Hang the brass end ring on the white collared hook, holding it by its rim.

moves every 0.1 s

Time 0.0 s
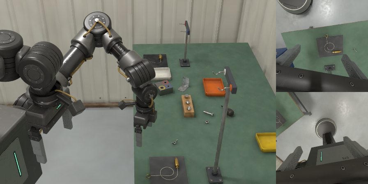C536 R451656410500600500466500406110e393601370 L505751519500600500534500594110e464656556

hold
R500502500 L500502500
R500508500e500508500 L500508500e500508500
R500516499e500517500 L500516500e500517500
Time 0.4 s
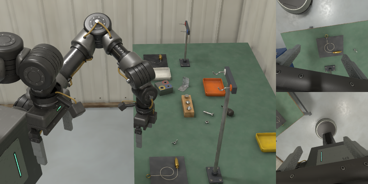C536 R451658410500600500466500406110e393602370 L505753519500600500535500594110e464657556

R500524499e501522498 L500523500e500523500
R500526500e503522495 L500526500e501524500
R500524500e502521497 L500524500e501523500
R500522500e501521499 L500522499e501522500
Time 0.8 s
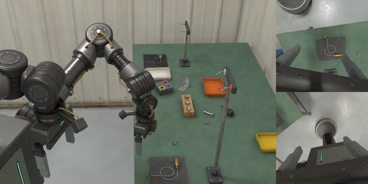C536 R451669410500600500466500406110e394611368 L506764519500600500534500594110e465667556

R499520500e500521500 L500520499e500520500
R499520500e500521500 L499520500e500520500
R499520499e499521500 L499520500e499520500
R500521499e499522501 L500521500e499521500
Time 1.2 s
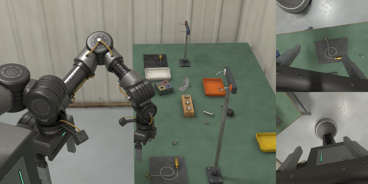C536 R451677409500600500466500406110e394619368 L505773519500600500534500594110e465675556

R500517500e496522505 L500517500e498520500
R500509500e495515506 L500509500e498513500
hold
hold
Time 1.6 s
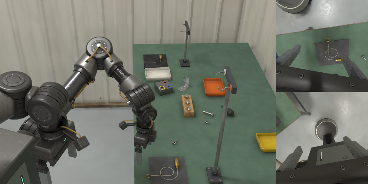C536 R451680410500600500466500406110e392626370 L505776519500600500534500594110e464681556

hold
L500501499
L500501499500500500486
L500502500
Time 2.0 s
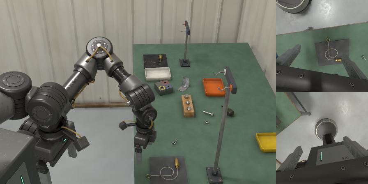C536 R451681409500600500466500406110e393626370 L506776518500600500535500594103e464681556

L500504501500499499471
L500512503499497498500
L501523504499495497485
L502534506499493495500
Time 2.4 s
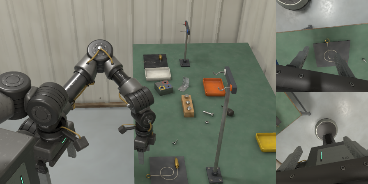C536 R451681409500600500466500406110e393626370 L506781520502600499531500595067e464685558

L503542508498490492485
L503546509498488490500
L503545509498487490485
L503539508498488490500
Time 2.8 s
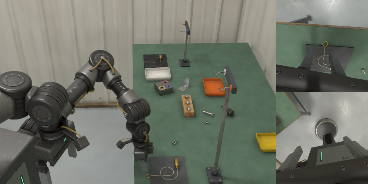C536 R451681410500600500466500406110e393626370 L507801524516599498513500599038e462700564

L503532506499488490500
L502524504500490492500
L501516503500493494500
L501508502500495496500
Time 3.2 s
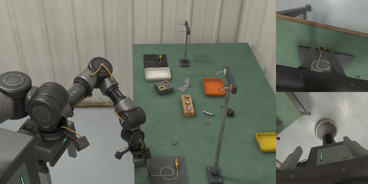C536 R451681409500600500466500406110e393626370 L508810526526597500500500600038e459710567

L501504501500497497500
hold
hold
hold
L500501499500500500497
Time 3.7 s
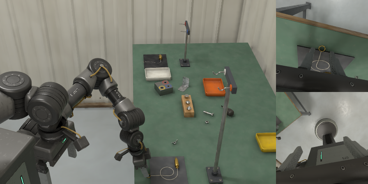C536 R451681410500600500466500406110e393626370 L508811526528596501499500600038e458711568

L502505500500501501497
L504510500500502501497
L505514500500502501500
L504514500
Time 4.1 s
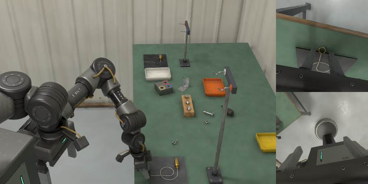C536 R451681410500600500466500406110e393626370 L509815526527596500500500600034e463709565

L503511500500501500500
L502507500
L501502500500500500497
hold
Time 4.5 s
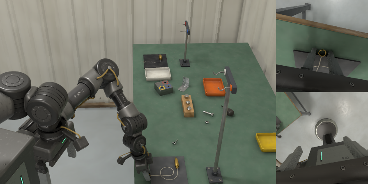C536 R451681409500600500466500406110e393626370 L510818526527596500501500600031e465708563

hold
L500501500500500500469
hold
hold
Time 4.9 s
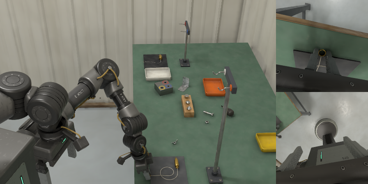C536 R451681409500600500466500406110e393626370 L510818526526596500501500600020e466708563

hold
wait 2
L501498500
L503494500500502500500
L505486500501504500500
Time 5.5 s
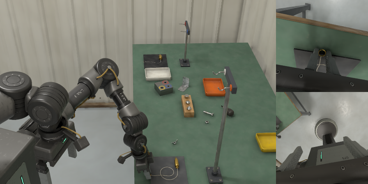C536 R451681409500600500466500406110e393626370 L511817526526596500502500600020e465708564

L506479500502507500500
L508472500504512499500
L510466501505517499500
L512461501506522499500
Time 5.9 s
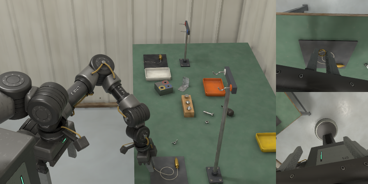C536 R451681409500600500466500406110e393626370 L515804526528596499522494597020e461705565

L514457502508525498500
L515452503509528497500
L516449503510530497500
L517446503511531497500
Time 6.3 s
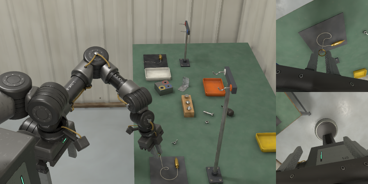C536 R451681410500600500466500406110e393626370 L521784527531595500559481578020e458697566

L518445504511531496500
L519443506511531496500
L519442507512530496500
L519442508513530495500
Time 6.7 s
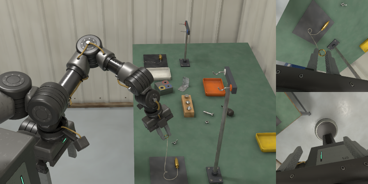C536 R451681410500600500466500406110e393626370 L528763529536593500583468546020e454682563

L520442508513530495500
L520442510513530495500
L520444511514530494500
L519446513515530494500
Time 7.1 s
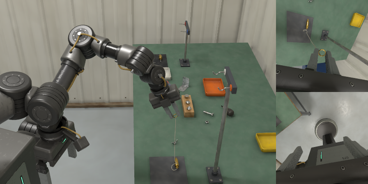C536 R451681409500600500466500406110e393626370 L537736534544590500590456494020e450669558

L518450515515529494500
L518453517516529494500
L517457519517529493500
L516462520517528493500
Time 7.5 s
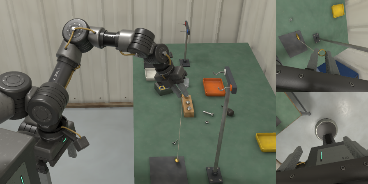C536 R451681409500600500466500406110e393626370 L545717541552585500574455449020e447660553

L515466521518528493500
L515469519519527493500
L515472515519526492500
L516473508520525492500
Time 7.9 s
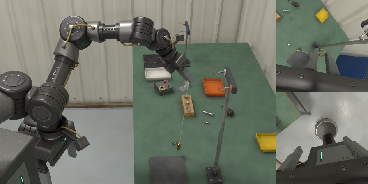C536 R451681410500600500466500406110e393626370 L551705549561580500543468416020e445656549

L516474501520524493500
L516475494518522494500
L516476490516519494500
L516479488514515495500
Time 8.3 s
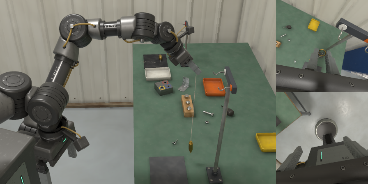C536 R451681409500600500466500406110e393626370 L558695546567574501513489401020e447651544

L515481486511511496500
L513484486507508497500
L510486487505505497500
L507490490503503498500
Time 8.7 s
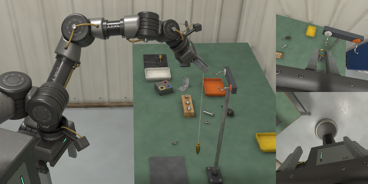C536 R451681409500600500466500406110e393626370 L563688541570571501503499400020e449648539

L504493493e505501497
Le504502500
L500499499500500500500
hold
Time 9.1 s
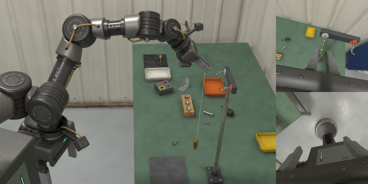C536 R451681410500600500466500406110e392626370 L564687540571571501502500400020e451648538

hold
hold
hold
hold
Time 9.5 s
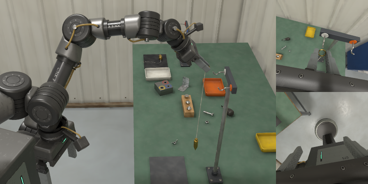C536 R451681409500600500466500406110e392626370 L564687539571571501502500400020e451648538

hold
hold
hold
hold
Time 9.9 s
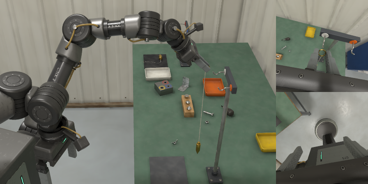C536 R451681410500600500466500406110e392626370 L564687540571571501502500400020e451648538

hold
hold
hold
hold
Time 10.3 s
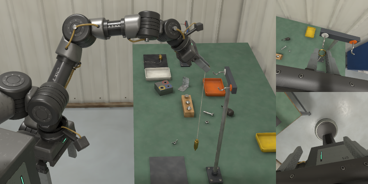C536 R451681410500600500466500406110e392626370 L564687540571571501502500400020e451648538

hold
hold
hold
L502500499
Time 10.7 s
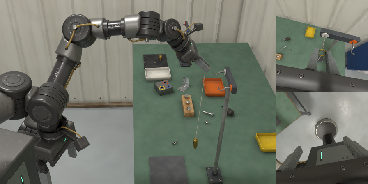C536 R451681410500600500466500406110e392626370 L564687540571571501502500400020e451648538

L505501499
L508502498
L509503498501501500500
L508505498
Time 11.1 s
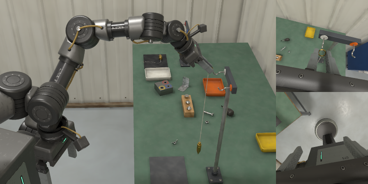C536 R451681410500600500466500406110e392626370 L567689539570571501501500400020e453649536

L506505499500500499500
L505506500500500497500
L504507500500500494500
L504507501500500490500
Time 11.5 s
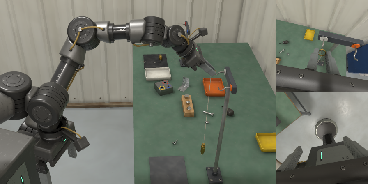C536 R451681409500600500466500406110e392626370 L569692539574567501501500400020e454651538

L504507501500500486500
L503507500500500484500
L503506499500500484500
L503504499500500485500
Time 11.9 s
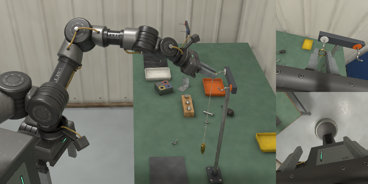C536 R451681410500600500466500406110e392626370 L571694539586551501502500400020e449658549

L502503499500500487500
L501501498500500492500
L500500499
hold
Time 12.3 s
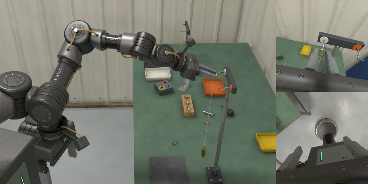C536 R451681410500600500466500406110e392626370 L572695539591541502502500400020e448663554

hold
hold
hold
L500500500500500500515
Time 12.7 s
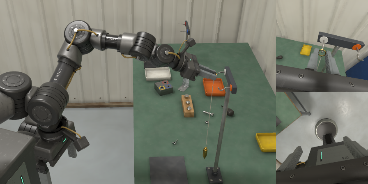C536 R451681409500600500466500406110e392626370 L571695539591541502502500400020e448663554

hold
hold
hold
hold
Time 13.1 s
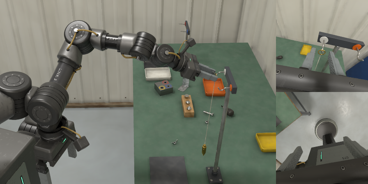C536 R451681409500600500466500406110e392626370 L572695539591541502502500400035e448663554

hold
L498499500500500500514
L495499500
L487497500500500500512
